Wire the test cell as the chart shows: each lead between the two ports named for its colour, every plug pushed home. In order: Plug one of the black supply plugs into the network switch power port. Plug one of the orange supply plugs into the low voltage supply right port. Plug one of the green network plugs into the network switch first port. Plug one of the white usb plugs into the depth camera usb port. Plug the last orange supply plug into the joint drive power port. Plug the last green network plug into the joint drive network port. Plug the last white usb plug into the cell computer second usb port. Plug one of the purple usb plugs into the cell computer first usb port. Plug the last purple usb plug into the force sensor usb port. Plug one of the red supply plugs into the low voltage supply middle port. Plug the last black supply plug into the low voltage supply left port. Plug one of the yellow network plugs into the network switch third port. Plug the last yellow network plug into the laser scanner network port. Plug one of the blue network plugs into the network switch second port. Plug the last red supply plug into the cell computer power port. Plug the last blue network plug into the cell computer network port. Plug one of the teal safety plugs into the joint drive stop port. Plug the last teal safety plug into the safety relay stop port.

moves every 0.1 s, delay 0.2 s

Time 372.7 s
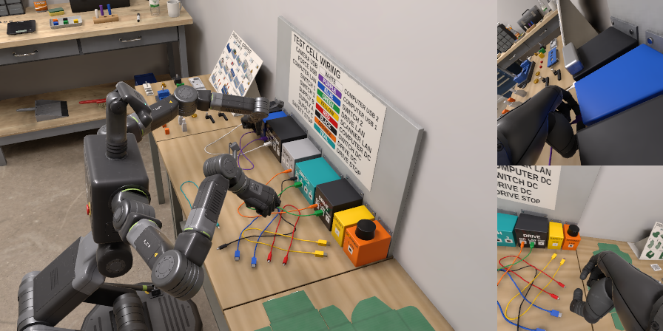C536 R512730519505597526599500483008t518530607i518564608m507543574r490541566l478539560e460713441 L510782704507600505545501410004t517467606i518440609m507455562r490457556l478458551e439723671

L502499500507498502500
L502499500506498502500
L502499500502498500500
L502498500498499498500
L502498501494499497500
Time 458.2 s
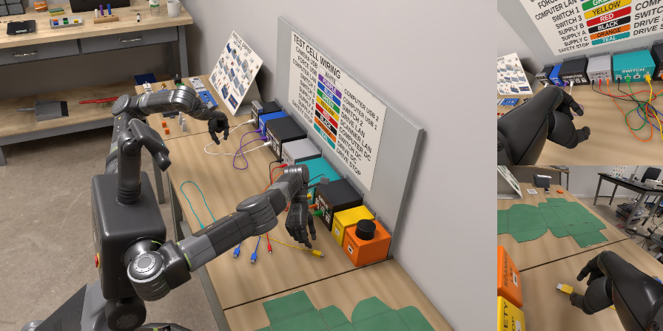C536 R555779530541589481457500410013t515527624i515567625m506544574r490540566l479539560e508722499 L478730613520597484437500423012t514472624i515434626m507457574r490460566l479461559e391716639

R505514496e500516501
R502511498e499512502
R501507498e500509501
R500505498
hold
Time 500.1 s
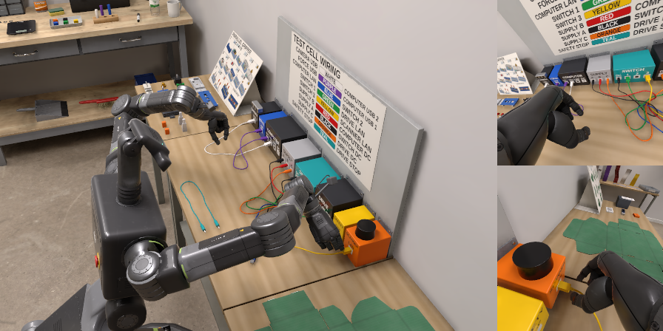C536 R570768521544589513530499404012t515528624i515566626m506544572r490540566l478540558e517706468 L477730613520597484437500423012t514472624i515434626m507457574r490460566l479461559e390716639

R482489492l501500501e497489493
Rm500499501e498494496
R496498498
hold
hold
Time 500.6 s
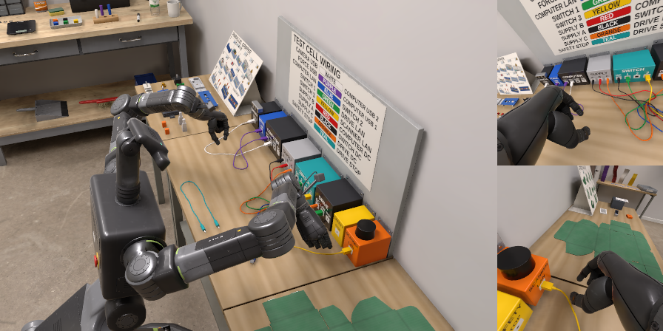C536 R562764518544589513529500404011t515528624i515566626m507544574r490540566l479539559e516702463 L477730613520597484437500423012t514472624i515434626m507457574r490460566l479461559e390716639

hold
R496496492500497501500 L502503489500504499500t501501500i500499500
R493491485500493502500 L507509479499508499500
R489484475500487503500 L513517465498513498500
R485481468499482503500 L516522455498517498500
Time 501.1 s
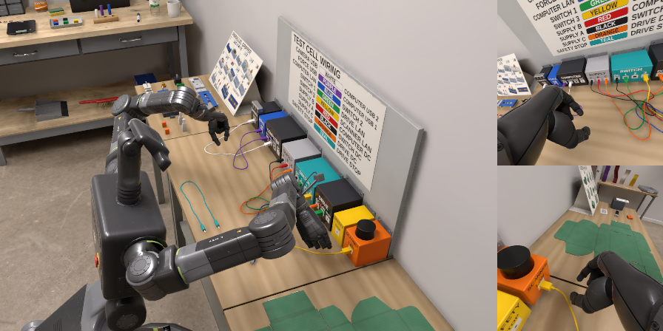C536 R561762515542589515533500406011t515528624i515566626m507543574r490540566l479539559e515700459 L479732610520596482433500426013t515473624i515433626m507457574r490460566l479461559e391716639

R482478464498480503500 L518525449497520498500
R481478464498480503500 L518525448497520498500
R481477464498480503500 L519526448496520497500e524496500
R482478464497480504500 L519526448496521497500
R482478464497480504500 L519526448496521498500
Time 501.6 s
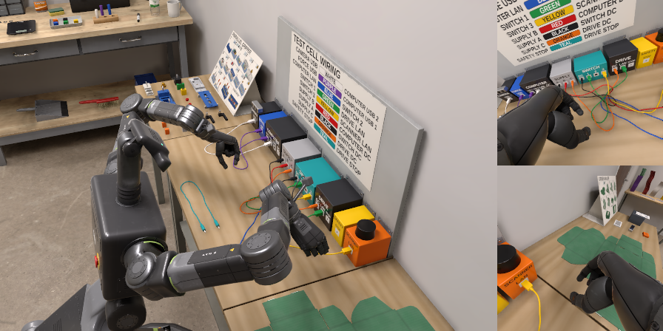C536 R553752500531592525562500421011t515528624i515566626m507543574r490540566l479539559e509694432 L488744586515595472413499450013t515473624i515433626m507457574r490460566l479461559e401715640

R482478464497480503500 L520527448496520499500
R482477464497479502500 L520526448496520499500
R482477465497479502500 L520526449496520498500e544504491
R481478466496480502500e468518455 L520526449496520498500e544505487
R481478466496480502500e468520459 L520526449496520499500
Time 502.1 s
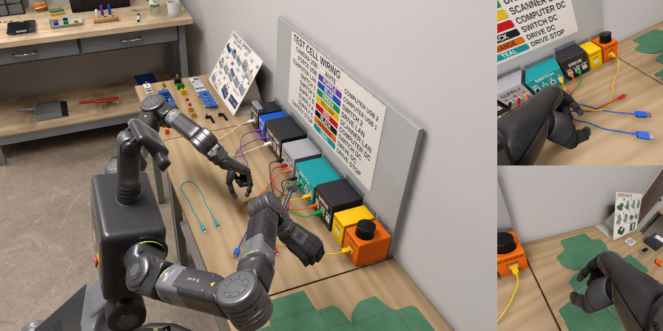C536 R544741482518594529585500447011t515528624i515566626m507543574r490540566l479540559e496699405 L497757561506592462401499483013t515473624i515433626m507457574r490460566l479461559e421715637

R482477466496480502500e471525464 L520525449496521499500
R482478467496480502500e475530469 L519525451496520499500
R485483473497484501500e482527479 L516521460496516500500
R489487481498488501500 L512515471497511500500
R493492490 L507507485498506499500
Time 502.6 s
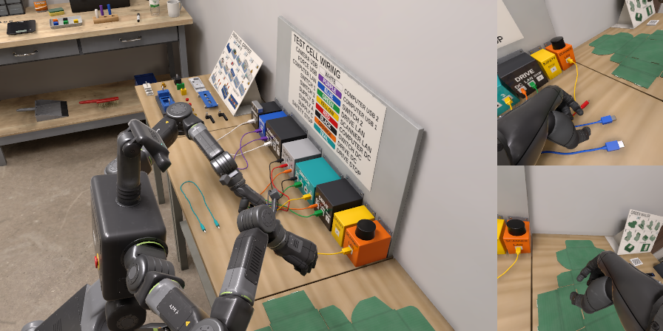C536 R535732466506596527597500477011t515528624i515566626m507543574r490540566l479540559e483711388 L506770537492590457401499516013t515473624i515433626m507457574r490460566l479461559e443720628

R496495497499498500500 L502502495499502499500
hold
hold
hold
hold
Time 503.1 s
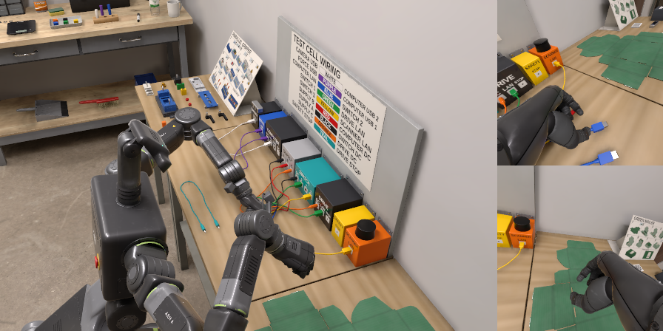C536 R533730464505596526598500483011t515528624i515566626m507543574r490540566l479540559e481713386 L508772533490589456402500521013t515473624i515433626m507457574r490460566l479461559e447722626

R499499501
R498499502 L498498502
hold
hold
hold
L498504498
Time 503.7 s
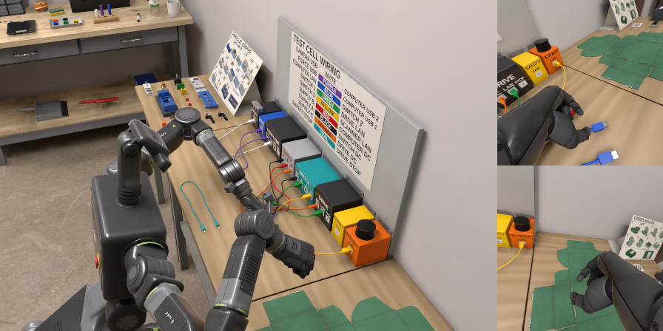C536 R533730464505596526598500482011t515528624i515566626m507543574r490540566l479540559e481713387 L508772533490589456402500521013t515473624i515433626m507457574r490460566l479461559e447722626

L497509495500501500500
L495517491500502500500
L495522489501502499500
L495523490501502499500
L496519492
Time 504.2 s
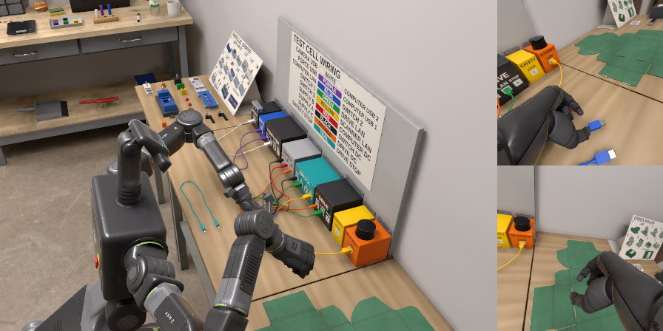C536 R533730464505596526598500482011t515528624i515566626m507543574r490540566l479540559e481713387 L507778530490589456403500523013t515473624i515433626m507457574r490460566l479461559e449726625

L497515495
L498512497
L498509499
L499505500
R499499501 L499502500
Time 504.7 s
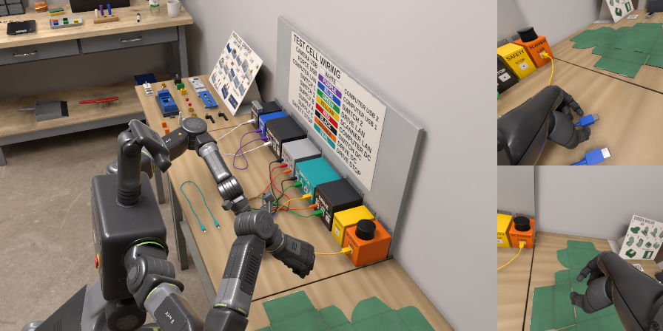C536 R533730464505596526598500482011t515528624i515566626m507543574r490540566l479540559e481713387 L506786527490590457403500524013t515473624i515433626m507457574r490460566l479461559e451731624

hold
Lt499495500i500506500
hold
Li501506500
Lt500496500i501507500
Lt500496500i501506500
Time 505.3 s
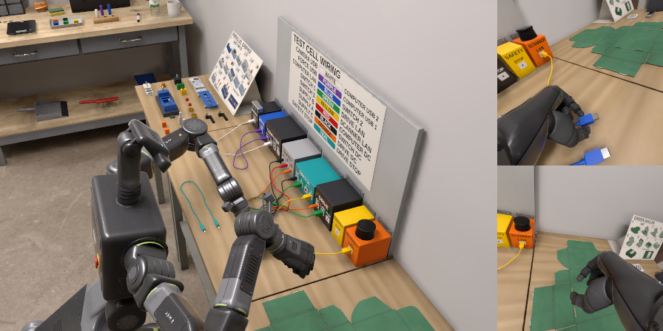C536 R533730464505596526598500482011t515528624i515566626m507543574r490540566l479540559e481713387 L506786527490590457403500524008t515470624i515438626m507457574r490460566l479461559e451732623

Lt500495500i501507500
Lt500492498i501509497
Lt502476491i504524489m500500498r500499498l500500498
Lt504463481i507536478m500500497r500500497
Lt505459478i508537476m500500497l501500497
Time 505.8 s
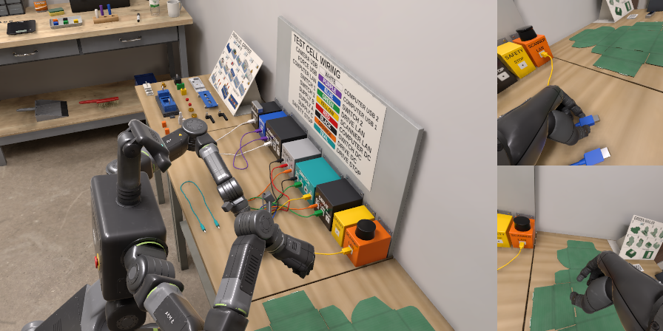C536 R533730464505596526598500482011t515528624i515566626m507543574r490540566l479540559e481713387 L506786527490590457403500524004t516469625i516443626m507457573r490460565l479461559e451732623

Lt505459479i508538476m500500497r500500497
L499498501m500500497r500500497l501499498
L499494501m500500497l501500498
L499488501t505462481i508536478m500500497r500500497l500500498e500489500
L499481500t503469487i506530485m500500497l500500498
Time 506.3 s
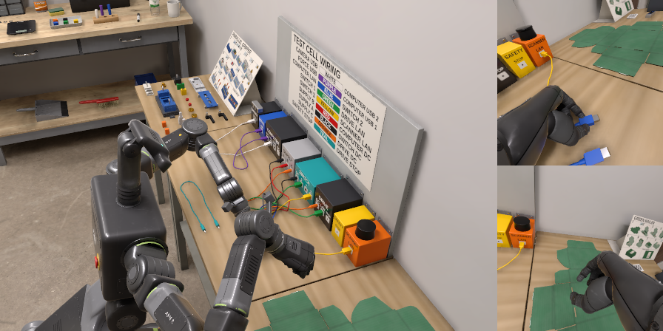C536 R534730464505596526598500482011t515528624i515566626m507543574r490540566l479540559e481713387 L506786527490590457403500524002t515468624i516444626m507456568r490460561l479460555e451732623

L498475500t502477492i504522491m500500497r500499497l500500498
L498474500t502480493i504519492m500500497r500499497l500499498
L499477500i504521491m500500497l500499498
L499485500m500499498r500499498
Lt506481494l500499499
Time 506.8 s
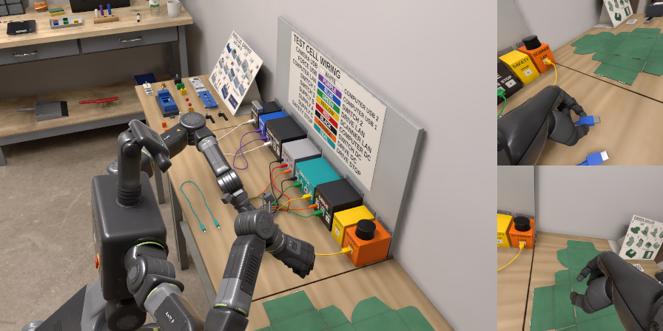C536 R533730464505596526598500482011t515528624i515566626m507543574r490540566l479540559e481713387 L506776527490590457403500524002t513467624i523443626m507456564r490459557l478459552e451724624

hold
L499499501i504520492r500498500
hold
hold
Li495521490
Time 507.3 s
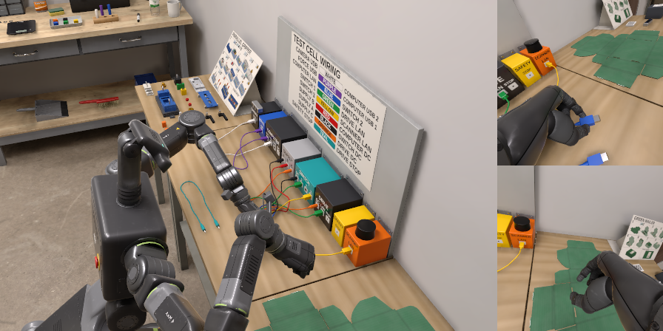C536 R534730464505596526598500482011t515528624i515566626m507543574r490540566l479540559e482713387 L506774527490590457403500524003t515467624i524444626m507455563r490457556l478458551e451724624

Lt507480493i494521490
hold
Lt510480493
Li502520492
Lt504478492i503518492
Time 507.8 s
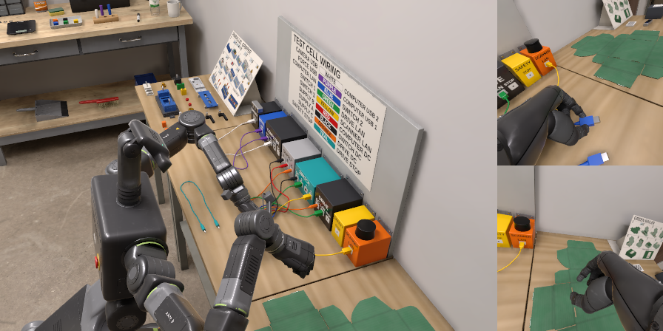C536 R534730464505596526598500482011t515528624i515566626m507543574r490540566l479540559e481713387 L506774527490590457403500524004t517468625i516444626m507455563r490457556l478458551e451724624

Li501519491
Lt501479492i497522490
Lt502480493i502520492 B500497500
B500487500
Li498522490 B500474500
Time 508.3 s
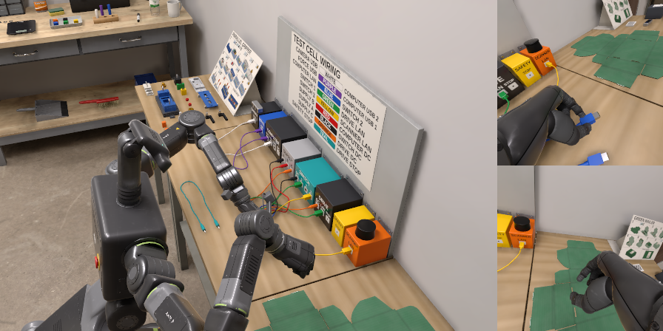C536 R533730464505596526598500482011t515528624i515566626m507543574r490540566l479540559e482713386 L506774527490590457403500524003t519468624i522443626m507455563r490457556l478458551e451724623

Lt504480493i492523489 B500461500
Lt507480493 B499451500
Lt508480493i498522490 B499446500
Li501520492 B499446500
B500450500
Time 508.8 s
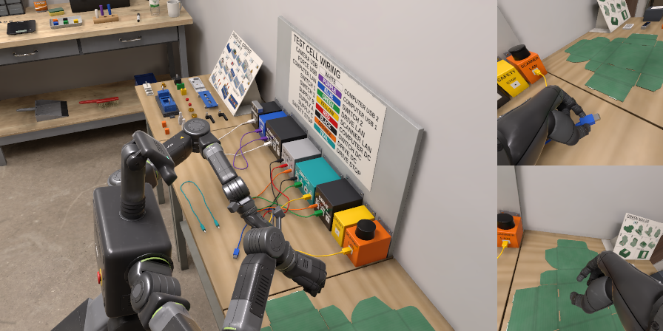C536 R541730443505596526598500482011t515528624i515566626m507543574r490540566l479540559e489713366 L514774507490590457403500524004t520468625i517443626m507455563r490457556l478458551e458724603

Lt499479493i503518493 B500457500
B500468500
B500481500
hold
Lt499480493i504520492
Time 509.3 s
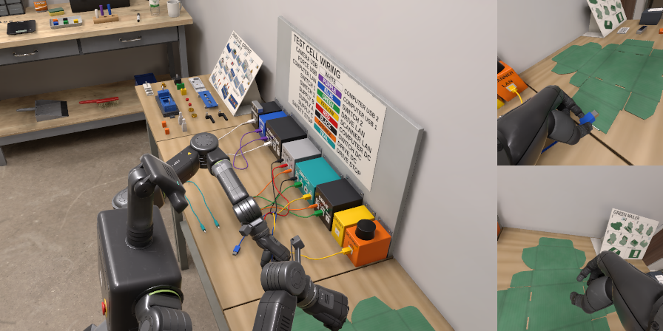C536 R548730424504596526598500482011t515528624i515566626m507543574r490540566l479540559e496713348 L521774487490590457403500524003t521467625i516443626m507455563r490457556l478458551e464724585

hold
Lt497481493
Lt498480493i499522490
hold
Lt505480493
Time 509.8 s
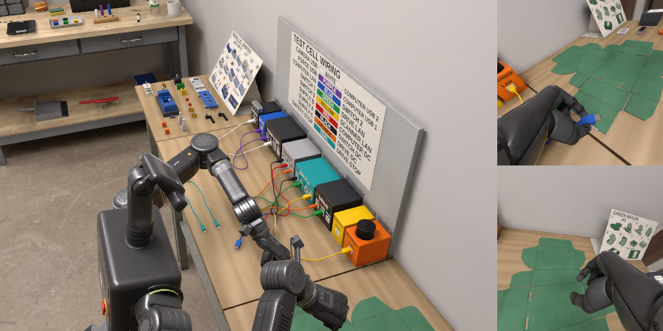C536 R548730425505596526598500482011t515528624i515566626m507543574r490540566l479540559e496713347 L520774488490590457403500524003t516467624i522443627m507455563r490457556l478458551e465724585

hold
hold
Lt507480493i497522490
hold
L499499502500499500500t508479492
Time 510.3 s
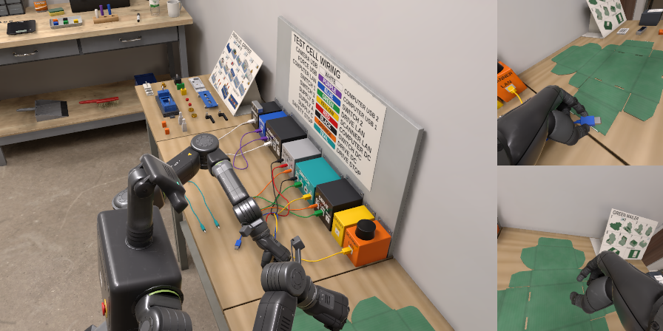C536 R548730425505596526598500482011t515528624i515566626m507543574r490540566l479540559e496713347 L520774488490590457403500524003t516467624i522443626m507455563r490457556l478458551e465724585

L499499507500495500500t505479492i502519492
L500498514500491500500
L501498522500485501500t499480493
L501498527500481501500
L501499530500480501500t497480493i501521491
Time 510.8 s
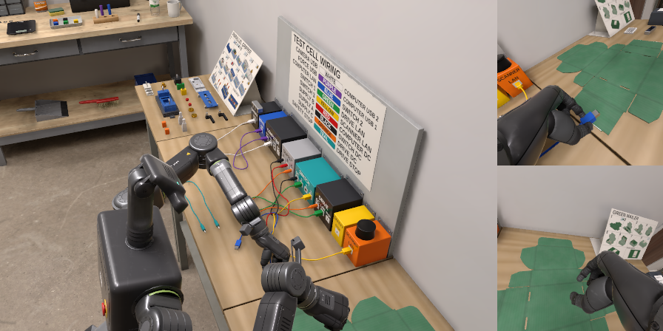C536 R548730425505596526598500482011t515528624i515566626m507543574r490540566l479540559e496713347 L521774492494590456401500513003t523467624i518443626m507455563r490457556l478458551e462724587

L501498530500479501500
L502498530500479502500e488498507
L501498529500479502500t501479492i498524489e490496505
L502498529500480501500t504480493i497523490
L501498529500480501500t506480493i498522490
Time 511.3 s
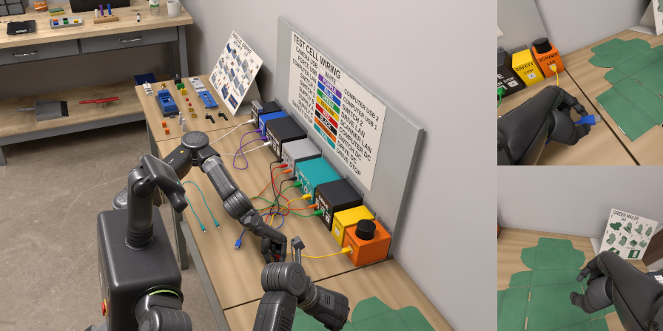C536 R548730425505596526598500482011t515528624i515566626m507543574r490540566l479540559e496713347 L523774507507590456403497477003t516467624i522443626m507455563r490457556l478458551e455724591

L501498529500479501500i501521491
L502498529500479501500
L502498529500479501500t501480493i504519492
L502498529500480501500t499480493e496497501
L501499529500479502500e497495501
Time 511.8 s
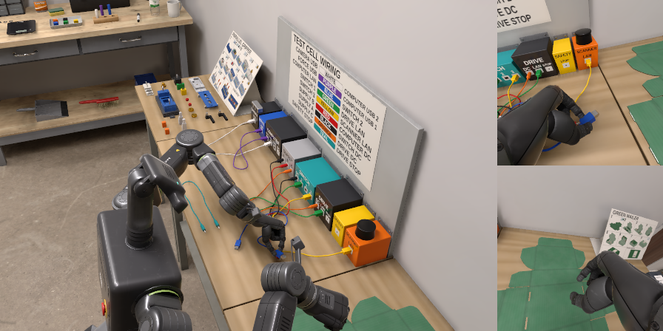C536 R548730425505596526598500482011t515528624i515566626m507543574r490540566l479540559e496713347 L525773521521590461417495445003t522468624i516443626m507455563r490457556l478458551e451725593

L502499528499479501500t498480493i501521491
L502498528499479501500
L502498529499480501500
L502498529499480501500
L502498529499479501500
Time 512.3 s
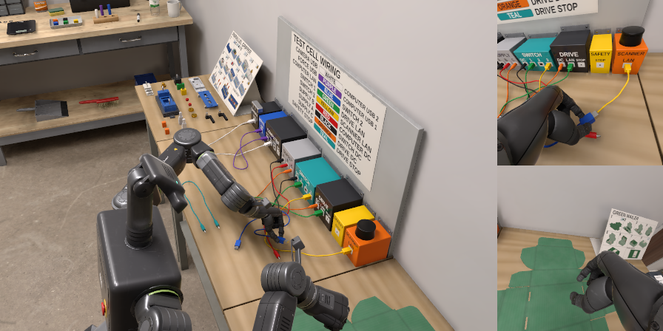C536 R548730425505596526598500482011t515528624i515566626m507543574r490540566l479540559e496713347 L526773536531590469441492419003t520467624i516443626m507455563r490457556l478458551e449724594

L502498528499479501500e502497499
L502498528500479501500t498481493e503497499
L502498528500479500500e503499499
L502498528499479500500e503499498
L502498528499480500500
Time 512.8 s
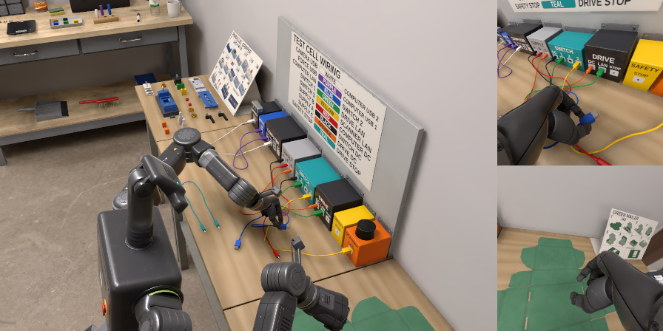C536 R548730425505596526598500482011t515528624i515566626m507543574r490540566l479540559e496713347 L528772552540590481477490403003t519468624i516443626m507455563r490457556l478458551e450724594

L502498528499480500500
L502499528499479500500
L503498527499479500500
L503498528499479500500t498480493
L503498528499479500500e506499497
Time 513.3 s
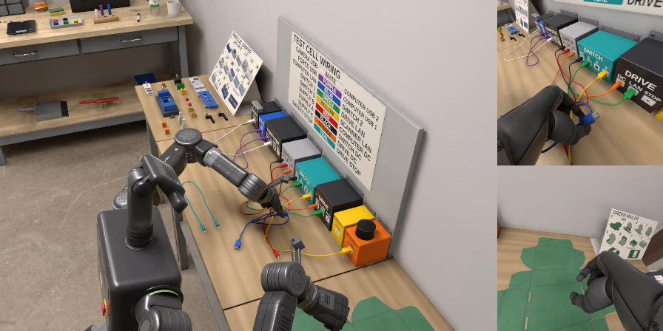C536 R548730425505596526598500482011t515528624i515566626m507543574r490540566l479540559e496713347 L530772564544589493508488401004t519468624i516443626m507455563r490457556l478458551e451724593

L502498528499479500500e504498498
L503497528499479499500e507498496
L503498528499479499500
L503499528499479499500
L503498528499480499500
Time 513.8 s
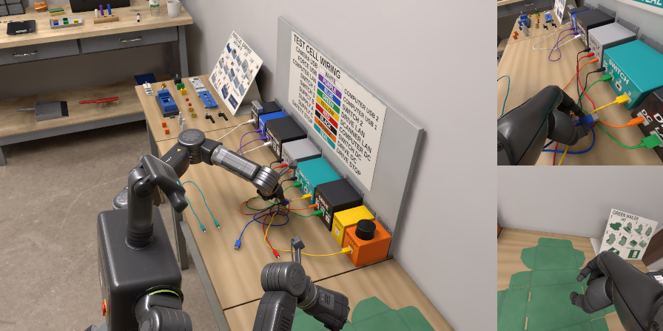C536 R548730425505596526598500482011t515528624i515566626m507543574r490540566l479540559e496713347 L532771579545589507542486411003t516468624i516443626m507455563r490457556l478458551e454724592

L503498528499480499500
L505500526499481499500
L508504523500485500500
L514509518500491500500
L516512513500496499500t502477492i505525489
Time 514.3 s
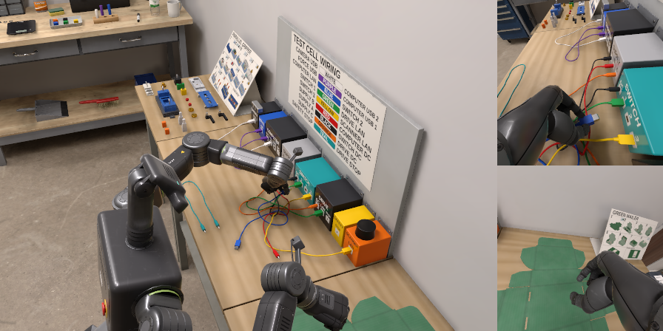C536 R548730425505596526598500482011t515528624i515566626m507543574r490540566l479540559e496713347 L534772592541589519568484429003t516468624i516443626m507455563r490457556l478458551e459725589

L514512507500498499500t501479493i504523490
L509508504t501478492i504524490e508501494
L504503502t501480493i504521491
hold
Lt503480493
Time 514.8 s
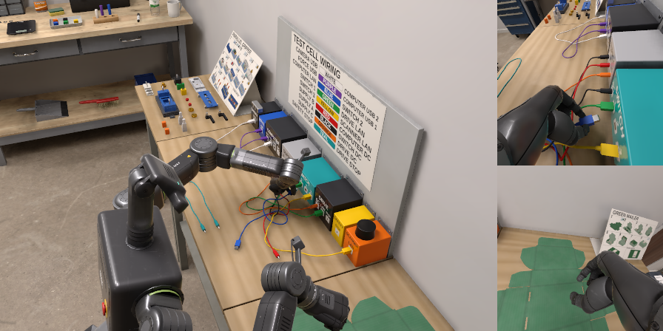C536 R548730425505596526598500482011t515528624i515566626m507543574r490540566l479540559e496713347 L540777596540589521572484432003t514468624i517443626m507455563r490457556l478458551e464727586

hold
hold
L500499500501502501500
L500499500502505501500
L500498500503509502500
L500498501504513503500t504480493
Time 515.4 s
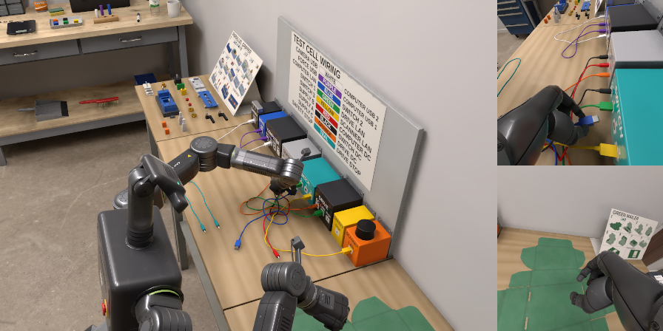C536 R548730425505596526598500482011t515528624i515566626m507543574r490540566l479540559e496713347 L540777596540589521570485431004t514468624i516443626m507455563r490457556l478458551e464727586

L500498501505515504500
L500499501506515504500
L500499500505513503500
L500498500503509502500
L500498500502505501500
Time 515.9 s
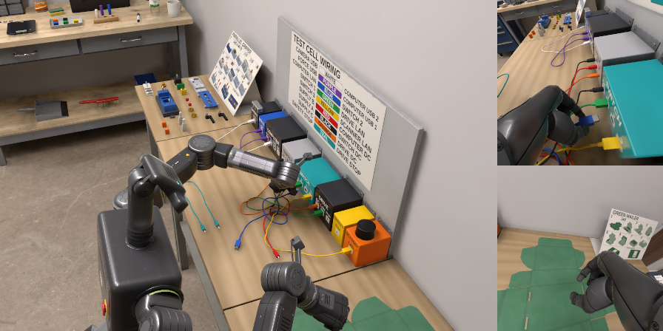C536 R548730425505596526598500482011t515528624i515566626m507543574r490540566l479540559e496713347 L541777596539590519554494416004t515468624i516443626m507455563r490457556l478458551e461726588

hold
hold
L501500501500501500500
L503500502500502500500
L506501503501503501500
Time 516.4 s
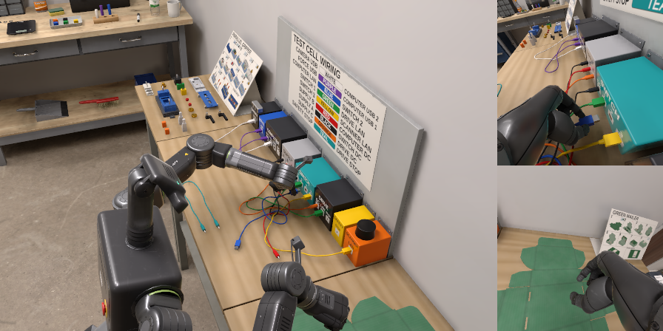C536 R548730425505596526598500482011t515528624i515566626m507543574r490540566l479540559e496713347 L541777596539590519548497412004t515468624i516443626m507455563r490457556l478458551e461726588

L509501504501504501500
L510501505501504501500
L509500504
L507500503e507497495
L505499503500501500500
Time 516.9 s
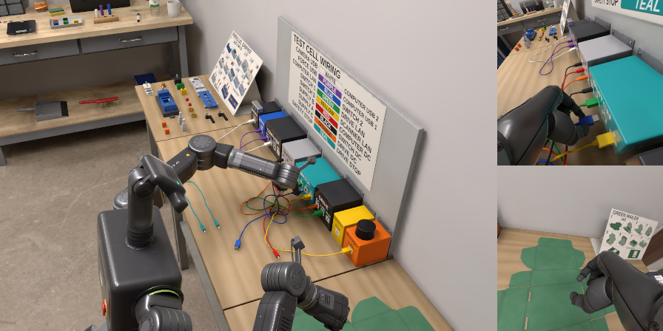C536 R548730425505596526598500482011t515528624i515566626m507543574r490540566l479540559e496713347 L545778598539590518543499410004t515468624i516443626m507455563r490457556l478458551e463727586

L504498502t504480493
L502499501
hold
Lt505476491i505524489
Lt505472488i505528486
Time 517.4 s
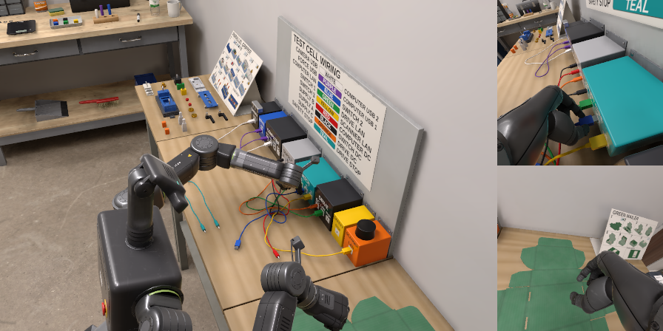C536 R548730425505596526598500483011t515528624i515566626m507543574r490540566l479540559e496713347 L548778599539591517542499409004t515468624i516443626m507455563r490457556l478458551e464726585

Lt506468486i507531484
Lt507465483i508535480
L501499501t507460479i509539475
L502499501
L505499500500499499500
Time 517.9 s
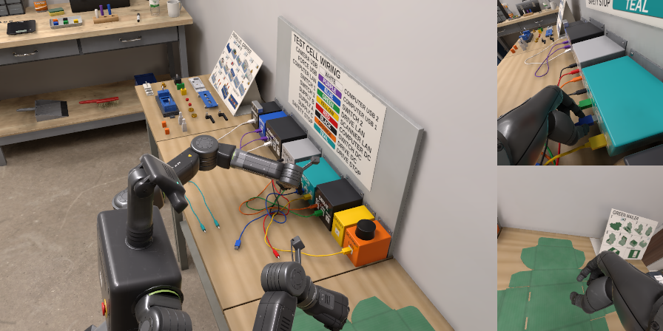C536 R548730425505596526598500482011t515528624i515566626m507543574r490540566l479540559e496713347 L548778599539591517542499409003t515467624i516443626m507455563r490457556l478458551e464726585

L507499499500497499500
L510500498500497499500
L511499497500497500500
L512499498500498499500t509463481i510542475
L512500499500499499500
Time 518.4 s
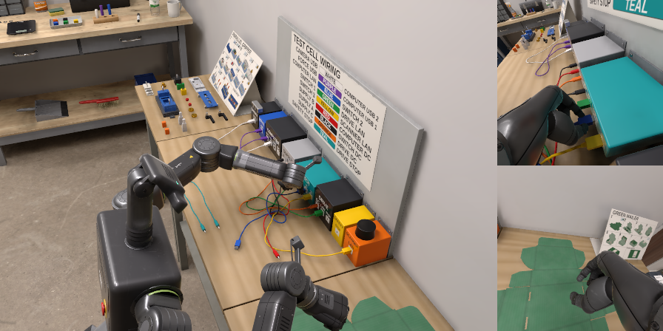C536 R547730425505596526598500483011t515528624i515566626m507543574r490540566l479540559e496713347 L550778599538591519546499411001t513465623i516441626m507455563r490457556l478458551e468726583

L511500500t511466482i510544473
hold
hold
Lt513468483
hold
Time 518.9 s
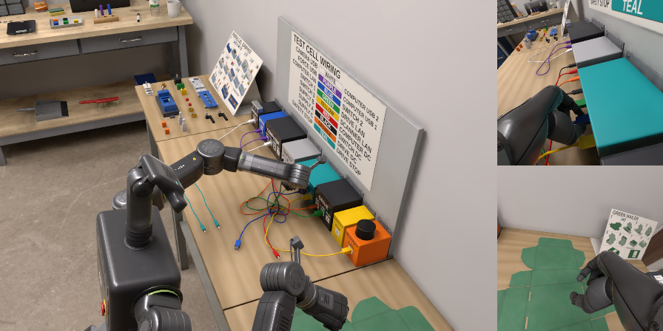C536 R547730425505596526598500483011t515528624i515566626m507543574r490540566l479540559e496713347 L552778599537591520548500412000t511462622i515439627m507455563r490457556l478458551e470727581

hold
L505499499
L503499499
L502499500500500499500
L501499501500500500500t510475489i507536483
Lt504491497i502513496
Lt499500500i500499500
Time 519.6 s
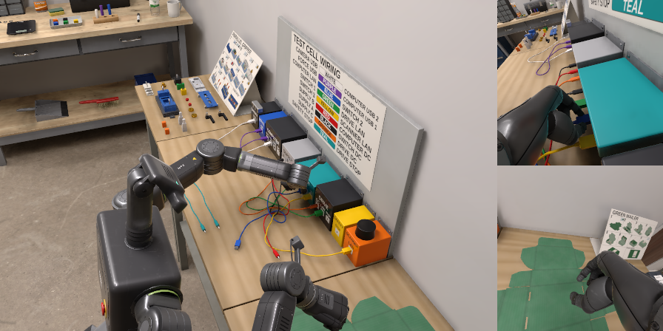C536 R548730425505596526598500482011t515528624i515566626m507543574r490540566l479540559e496713347 L552778599537591520548500412000t511463623i515439626m507455563r490457556l478458551e470727581

Lt500501500i500498500
Lt501501500i500498500
Lt501502500i500499500
Lt501506500i499496499m500500502r500501501l500501501
Lt502506501r500500503l500500503
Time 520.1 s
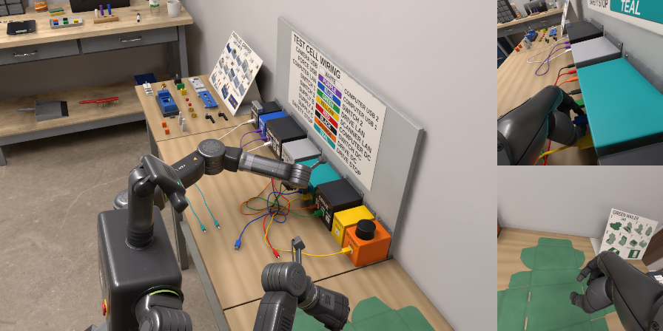C536 R548730425505596526598500482011t515528624i515566626m507543574r490540566l479540559e496713347 L553778599537591520547500412005t511465623i515435627m507455563r490457556l478458551e470727581

Lt503505501i500498498m500501507r500502506l500501503
Lt503503501i500501499m500501504r500501503l501501506
L499499500t502503501m500502505r500503504
L498496499t502503501m499501504r500501505l500500503
L496493499i500501500l500500502
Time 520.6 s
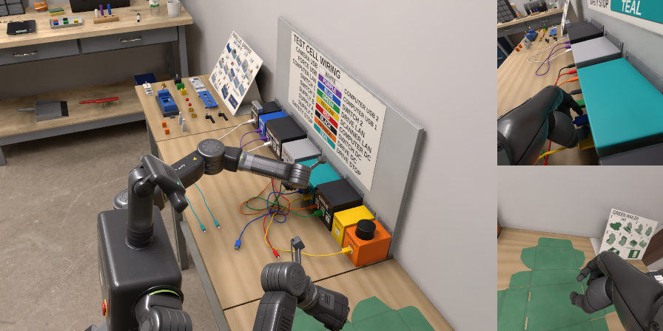C536 R548730425505596526598500482011t515528624i515566626m507543574r490540566l479540559e496713347 L552778599537591520548500412011t514471624i515433625m507457569r490459561l478460557e470727581

L492487498t501503501r500500502
L488483496t500501500m500499502r500500501
L480479494t499499500l501501501
L473479491e482488513
L468480490m500499502e478488515
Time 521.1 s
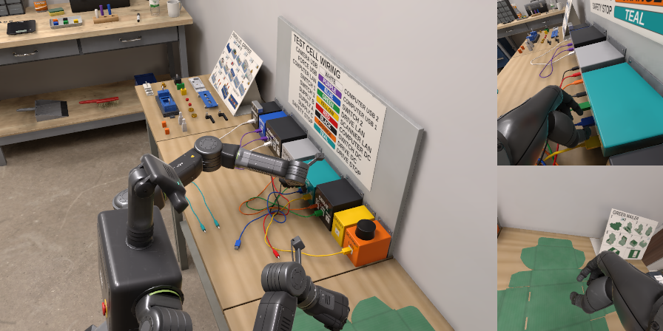C536 R548730425505596526598500482011t515528624i515566626m507543574r490540566l479540559e496713347 L548772597537591520547500412013t516473625i515433625m506457573r490460566l478460559e466724584

L468481489e479489513
L473486491
L481489494
L489495497
L496497499
